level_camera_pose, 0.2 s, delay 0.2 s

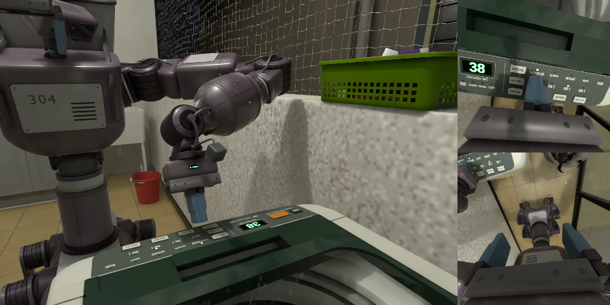R -339 -58 472, 0 100 0, -90 0 -43, 94. L -56 240 438, 20 88 -43, -90 -1 -44, 0. Camera 1163, 0 26 96, 100 0 0
R415485368500600500410500457094 L486560359520588457410499456000

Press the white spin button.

R416486368500600500410500457094 L469562355520588457410499456000
